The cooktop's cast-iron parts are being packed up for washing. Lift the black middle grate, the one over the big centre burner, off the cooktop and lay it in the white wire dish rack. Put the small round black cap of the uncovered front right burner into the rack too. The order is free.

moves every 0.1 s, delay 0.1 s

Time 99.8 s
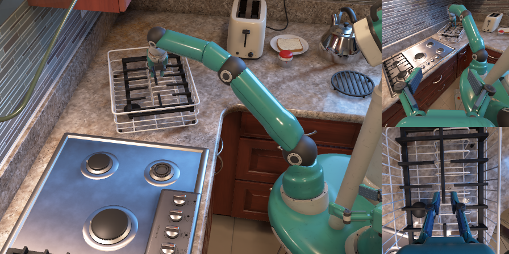C542 R468747599492591541598500518023e533703540 L585691403440535572580515559096e676675407

R532472477499500500540
R533474477500500500540
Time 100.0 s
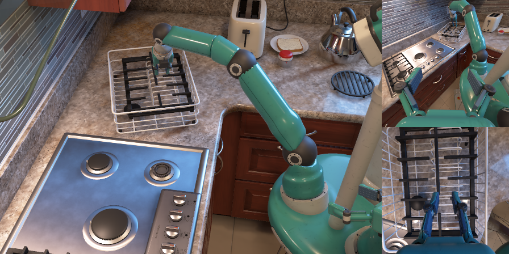C542 R474741595492591541598501518034e540695536 L585691403440535572580515558096e676675407

R531476479500500499540
R528478481499500499540
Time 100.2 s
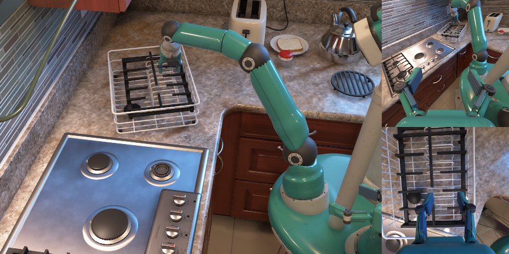C542 R482736590491591541598501519060e548687533 L585691403440535572580515558096e676675407

R523483485499500499529
R516488490
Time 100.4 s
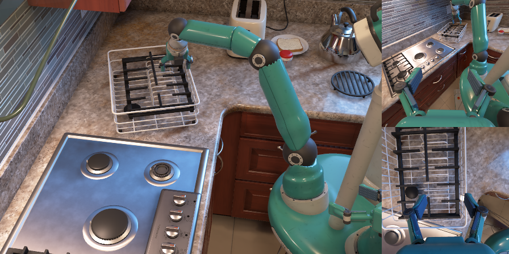C542 R488731585492591541598501519094e557680528 L585691403440535572580515558096e676675407

R508493495
hold
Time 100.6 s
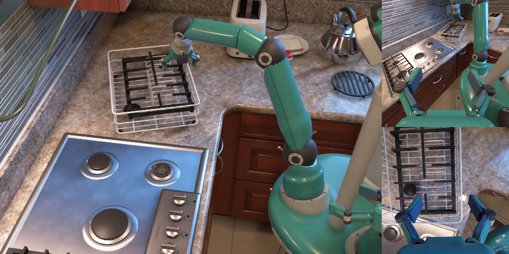C542 R490729584492591541598500519096e558679528 L585691403440535572580515558096e676675407

hold
hold
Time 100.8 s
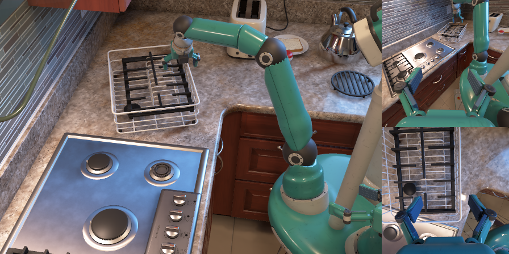C542 R490729584492591541598500519096e559679528 L585691403440535572580515559096e676675407

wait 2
R499500500
R499500501
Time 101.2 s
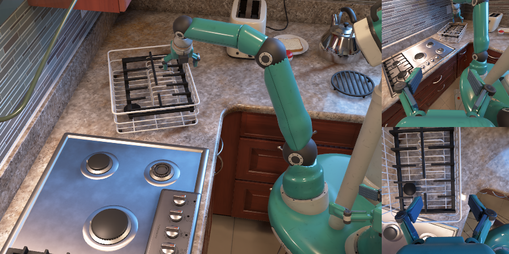C542 R490729584492591540598500519096e559679528 L585691403440535572580515559096e676675407

R499500501
hold
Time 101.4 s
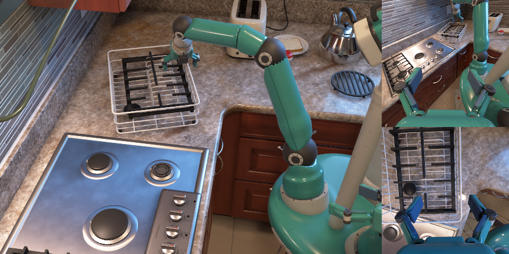C542 R490730584492591540598500519096e558679528 L585691403440535572580515559096e676675407

hold
hold
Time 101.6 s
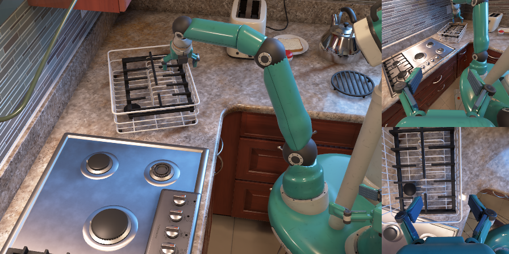C542 R490730584492591540598500519096e558679528 L585691403440535572580515559096e676675407

hold
hold
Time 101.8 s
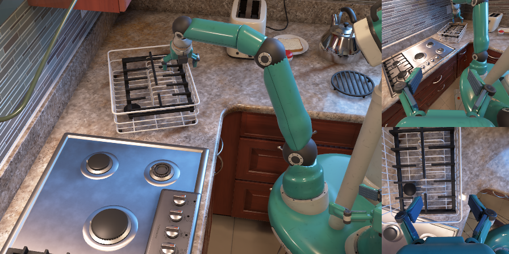C542 R490730584492591540598500519096e558679528 L585691403440535572580515559096e676675407

hold
hold
